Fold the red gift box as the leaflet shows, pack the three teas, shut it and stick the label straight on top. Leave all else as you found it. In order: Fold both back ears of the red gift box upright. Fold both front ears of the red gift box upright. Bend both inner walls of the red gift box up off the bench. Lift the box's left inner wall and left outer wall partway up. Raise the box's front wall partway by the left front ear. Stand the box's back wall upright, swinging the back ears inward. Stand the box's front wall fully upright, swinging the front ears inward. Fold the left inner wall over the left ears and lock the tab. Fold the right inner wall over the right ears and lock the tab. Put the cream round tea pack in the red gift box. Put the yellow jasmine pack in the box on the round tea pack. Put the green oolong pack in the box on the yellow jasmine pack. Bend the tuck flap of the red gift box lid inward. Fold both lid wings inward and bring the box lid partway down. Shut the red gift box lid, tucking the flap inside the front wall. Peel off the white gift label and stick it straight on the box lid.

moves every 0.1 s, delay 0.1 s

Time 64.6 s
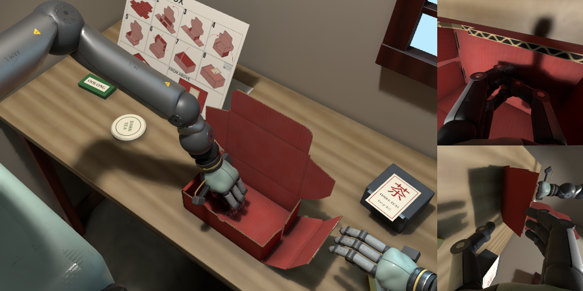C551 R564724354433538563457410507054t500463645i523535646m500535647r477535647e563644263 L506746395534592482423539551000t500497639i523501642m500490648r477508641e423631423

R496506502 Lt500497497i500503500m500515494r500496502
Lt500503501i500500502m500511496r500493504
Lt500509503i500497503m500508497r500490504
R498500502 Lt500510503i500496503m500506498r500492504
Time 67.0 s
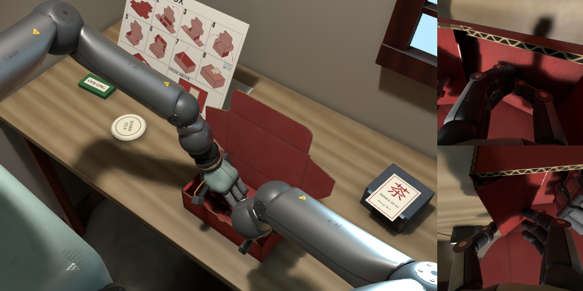C551 R532728380536577553420497560038t500471644i523529646m500527646r477528646e560637296 L506746396535592482423539551000t500503641i523500643m500490649r477500645e423631423

R498502499511501489500t500514497m500495500r500495500 Lt500486492i500507498r500506497
R499501499508500493500t500514496i500493499m500495500r500495500 Lt500488493r500502499
R501500499505500496500t500515496i500492499m500495500r500495500
R501499499t500515495i500491498m500495499r500495499 Lm500519491
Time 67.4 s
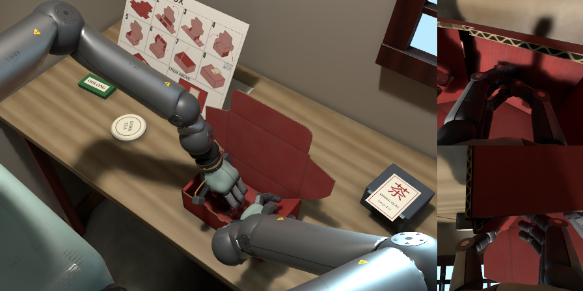C551 R533728379550559563421500562028t500476644i523524646m500521645r477522645e557632305 L507746395534592482423538551000t500498639i523501642m500490648r477508641e423631423

R500499499t500515495i500490498m500495499r500495499
R500499499t500515495i500490498m500495499r500494499 Lt500493496i500504499m500516493r500498501
R500500500t500515495i500490498m500495499r500495499 Lt500499499i500501501m500513495r500495503
R499501500t500514495i500490498m500495499r500495499 Lt500505502i500498502m500509497r500492504
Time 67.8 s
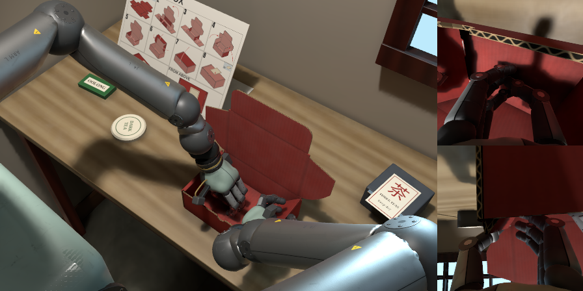C551 R534727378551557564422500562015t500483642i523519645m500515644r477516644e556629307 L507746395534592482423538551000t500498639i523501642m500490648r477508641e424631423

Rt500514494i500489497m500495499r500495499 Lt500509503i500496503m500506498r500491504
R498501501t500515494i500489497m500495499r500495499 Lt500508503r500493503
Rt500516494i500489497m500495499r500496499
Rt500516493i500488496m500496499r500496499 Lt500501501i500498503m500508497r500499501
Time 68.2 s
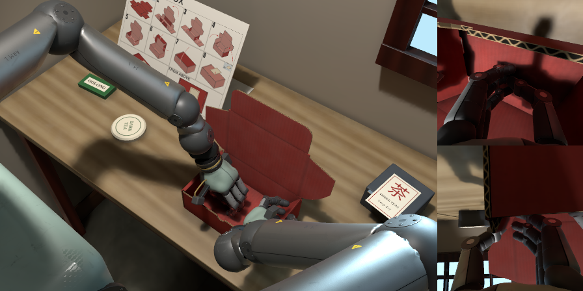C551 R535727378551557564422500562006t500487642i523516645m500510643r477510643e556628307 L506746396535592482423539551000t500503641i523500643m500489649r477500645e423631423

Rt500517493i500486496m500496500 Lt500492497i500503501m500514495r500505498
Rt500518492i500485495m500496499r500496499 Lt500484491i500507498m500518492r500510495
Rm500496499 Lt500484491i500507498m500519492r500510495
Rt500518491i500484494m500495498r500497500 Lt500486492
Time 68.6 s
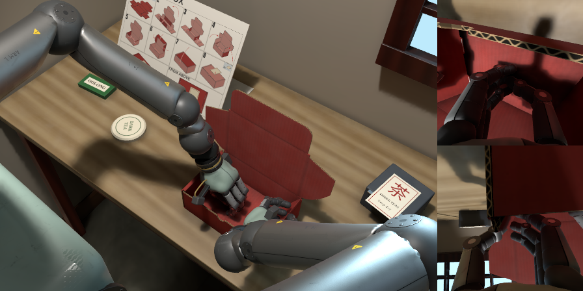C551 R535727378551557564422500562002t500488643i523516646m500507643r477506642e556628307 L506746395535592482423539551000t500500640i523501643m500491648r477502644e423631423

R498503502
R499504501t500518491i500483494 Lm500519491
R499507501m500494498
R499510501t500518491 Li500507498
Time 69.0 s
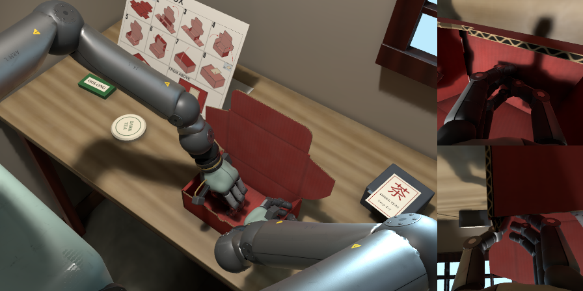C551 R535727378551557564422500562001t500488643i523516646m500507643r477503642e556628307 L506746396535592482423539551000t500498639i523501643m500490649r477508641e423631423

R499512501 Lt500491494i500506498m500518492r500499500
R499515501t500520490i500485495m500495498r500499500 Lt500496498i500503500m500514494r500496502
R499518501 Lt500502501i500500502m500511496r500493504
R499520501 Lt500508503i500497503m500507498r500491505
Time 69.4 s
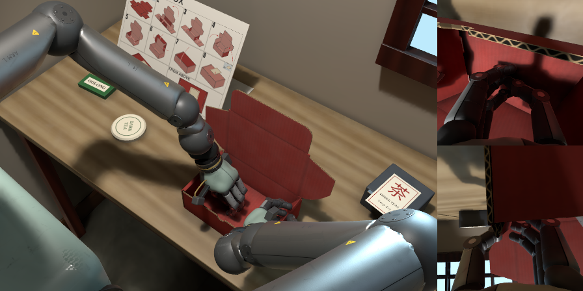C551 R535728378551556565422499563002t500488643i523515646m500508644r477503642e555627309 L506746396535592483423538551000t500498639i523501643m500490649r477508641e424631423

R498522501 Lt500509503i500496503m500506498r500492504
R498521501 Li500497503r500495502
R498518501
Lt500496498i500501501m500510496r500503498
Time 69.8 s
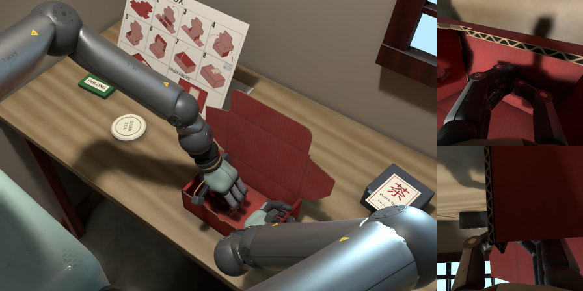C551 R535730378552556565422499563004t500488643i523514645m500510644r477503642e554628311 L506746396535592483423538551000t500504641i523500643m500490649r477499646e424631423

R498517501497499501500 Lt500488494i500505499m500515493r500508496
R498517501 Lt500483491i500508498m500518492r500511495
Lr500508496
Lm500518492r500504498
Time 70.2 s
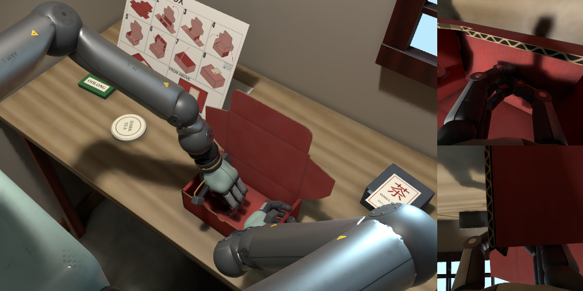C551 R535730378552555565422500563004t500488643i523512645m500510644r477504642e554628312 L506746396535592483423539551000t500500639i523500643m500491648r477504643e424631423

Li500507498
Lt500488493i500507498m500519491
hold
Lt500489493
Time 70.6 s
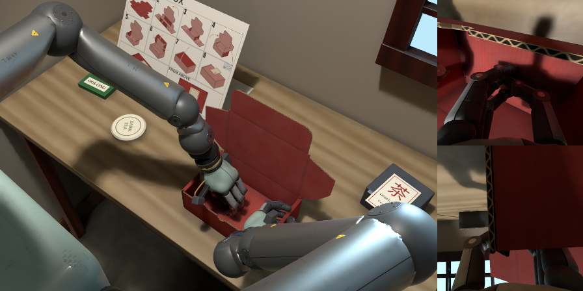C551 R535731378552555565422500563003t500488643i523509645m500509644r477505642e553628312 L506746396535592483423539551000t500498639i523501643m500490649r477508641e424631423

Rt500518491i500493497m500493498r500498500 Lt500494496i500504499m500516493r500497501
R498513501t500513494i500495498m500496499r500501501 Lt500500499i500501501m500512495r500494503
R497511501t500510496i500497499m500498500r500503502 Lt500506502i500498502m500508497r500492504
R497513501t500508497i500498500m500499500r500504503 Lt500509503i500496503m500506498r500492504
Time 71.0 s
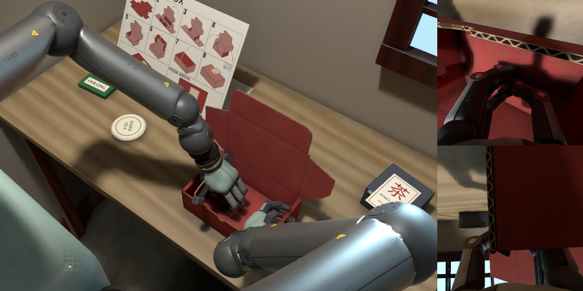C551 R536731378552555565422500563004t500488643i523510645m500510644r477505642e554628312 L506746396535592483423539551000t500499640i523500643m500490649r477505642e424631423

R497516501t500506498i500499500m500499500 Lr500494503
R497520501t500506498r500505503 Lm500506498
R498522501t500505499i500499500m500500501 Lt500501501i500498502m500508497r500499500
R498523500r500506504 Lt500498500i500500502m500509497r500502499
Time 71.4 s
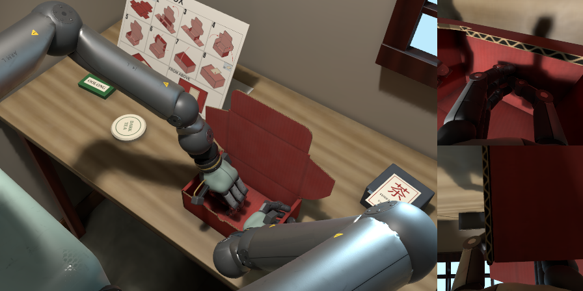C551 R535732378553554565422500563006t500486644i523510645m500510645r477505641e553629313 L506746396535592483423538551000t500504641i523499643m500490649r477498646e424631423

R498524499t500506498i500501500 Lr500502499
R498518498t500506498i500501500r500507506 Lt500499501i500500502
R498512498
R498510498t500506498
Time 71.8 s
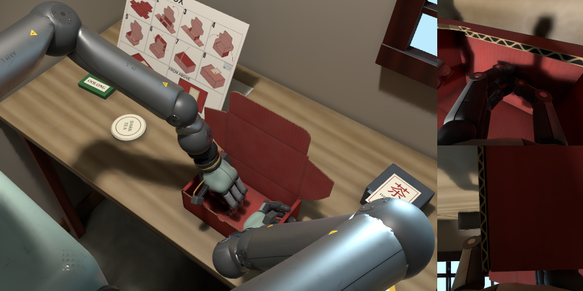C551 R535732378553554565422500563008t500485644i523510645m500511646r477504640e552629314 L506746396535592483423539551000t500503641i523499644m500491648r477500645e424631423

Rm500501500
Lt500499501m500509497
hold
Rr500506504 Lt500498500m500510496
R498509499t500503499i500502501m500502500r500509505 L496506500t500491496i500504499m500514494r500504498
R498507499t500497500i500507501m500506501r500512506 L496501500t500487493i500507498m500516493r500506497
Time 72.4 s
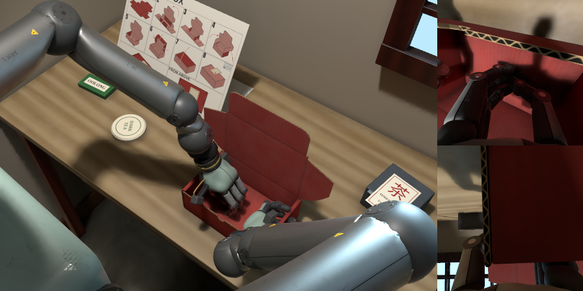C551 R535732378552555565422500562009t500485645i523511645m500511646r477504640e553629312 L506745396535592483423538551000t500502642i523498644m500490649r477500645e423631423

R498503499t500493500i500510501m500509501r500515506 L496490500t500495497i500501500m500509495r500499499
R498499499t500492500r500517506 L495476501t500514502i500486502m500493499r500484503
R498494500499499502500r500519506 L493462504t500528504i500476503m500487499r500477504e488474507
R499487499499497503500t500497500r500507502 L487455506m500488499r500473503e482468508
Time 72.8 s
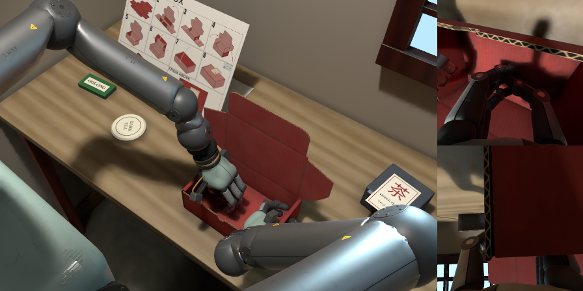C551 R535732378551557564422500562021t500480645i523519646m500519647r477515645e555629310 L505741396534593483423537551000t500502641i523498644m500489648r477500644e421627424

R500480498498493509500m500501500r500502500e510468485 L481456509502499499500t500520502i500482501m500486499r500481501e475470509
R501475497497488516500r500499500e517460464 L475460513503498498500e467473509
R501475496495485523500e524470436 L470468516503498498500r500495500e464479507
R501477494494483528500t500499500i500501500m500501500e522486423 L468474517504498498500t500503500e459483506
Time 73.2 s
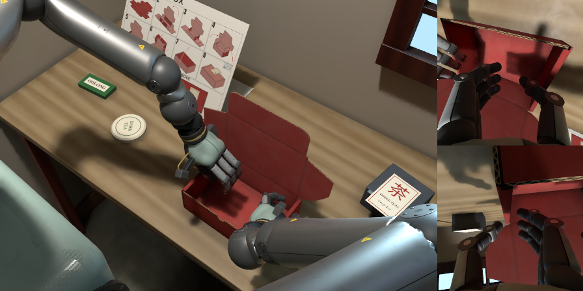C551 R535724378536565567416491554026t500477645i523521646m500521647r477522647e559617301 L497722401536592487423537551035t500527645i523474647m500474647r477474647e409614428

R504472486489491530500t500496500i500504500m500504500r500503500e512482437 L466475518505497497500e456486504
R506467476481503528500t500493500i500507500m500507500r500506500e504479457 L464475519506497496500e451487502
R506467473478510523500r500506500e501487473 L467478518505497497500e457493499
R505474475481512517500e500496483 L474484514503498498500e466503499
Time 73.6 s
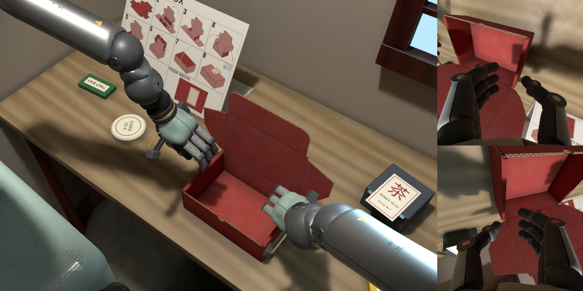C551 R536712372498582557420464549032t500475645i523524646m500524647r477524647e565609275 L483710409541591495422537551040t500529645i523472647m500472647r477472647e389607430

R504484483487509511500e500500494 L486491508502499499500e480506499
R503494493e500501501 L496496503
Re500502503 L500500499
R501500499
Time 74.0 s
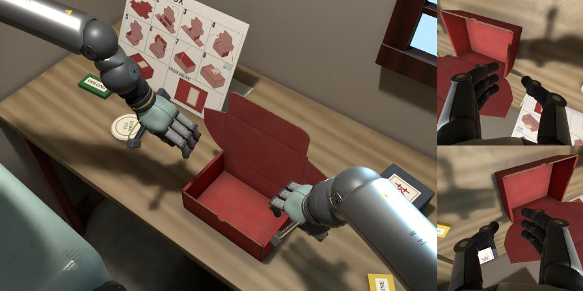C551 R537704364489590541433463564039t500471645i523528647m500528647r477528647e566608269 L476706414542591499422537550040t500530645i523472647m500472647r477472647e378608429

hold
hold
hold
R499500499 L497499499
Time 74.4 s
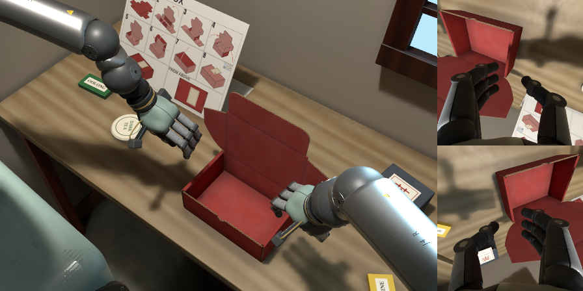C551 R537704364489591541433463564040t500470645i523528647m500528647r477528647e566608269 L476706414542591499422537550040t500530645i523472647m500472647r477472647e379608429

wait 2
L499499500
hold
R500500498499499500500t500499500i500501500m500501500r500501500 Lt500501500i500499500m500499500r500499500
R506506495494495497500t500495500i500505500m500505500r500505500 L497503502500500502500t500505500i500496500m500496500r500495500
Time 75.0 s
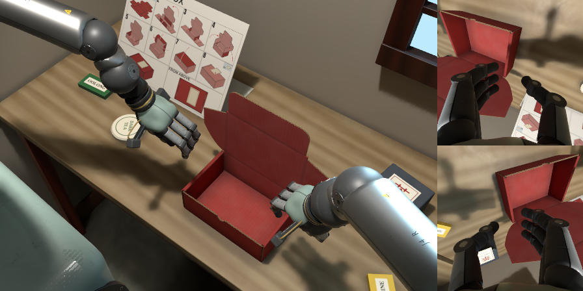C551 R537704364489591541433463564040t500470645i523528647m500528647r477528647e566608269 L475706414542591499422537550040t500530645i523472647m500472647r477472647e378608429

R515515492488489493500t500492500i500508500m500508500r500508500 L495507506501500504500t500508500i500492500m500492500r500492500
R525525489480481488500t500489500i500511500m500511500r500510500 L491514512502502512500t500511500i500490500m500490500r500489500
R534531486474476484500t500488500i500512500m500511500r500511500 L487521518503503520500t500512500i500488500m500488500r500488500
R545527481480475488500t500488500i500511500m500511500r500511500e493504538 L485523522504503523500t500512500i500488500m500488500r500488500
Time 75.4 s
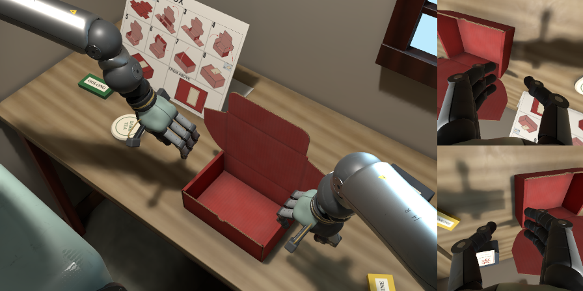C551 R544711360493597523420481557053t500464645i523534647m500535647r477534647e564606280 L473709417534594500420529552053t500536645i523465647m500466647r477466647e382607429

R554521473489476494500t500492500e503517499 L482522523504504524500t500513500i500488500m500488500r500488500
R560516466495478498500e507521481 L479516522502502516500t500513500i500488500m500488500r500488500
R563514464497479500500e506518480 L475511523501499507500t500513500i500488500m500488500r500488500e495511502
R552510471498482500500e503513487 L470508527500497502500t500513500i500488500m500488500r500488500e478515504
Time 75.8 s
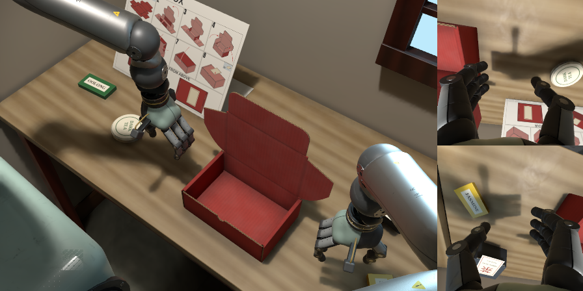C551 R567722350501600502403500526073t500454645i523545647m500545647r477545647e564610285 L465719427504600503417502556080t500549645i523451647m500451647r477451647e398605429

R539507480499485500500e502513493 L469507531499497500500t500513500i500488500m500488500r500488500
R523504490499491499500e501509499 L468508532499497500500t500511500i500488499m500488499r500488499
Re500505502 L471507530500497500500t500509500i500491499m500491499r500491499e478512501
R501500499 L471506529500497501500t500508500e480513500
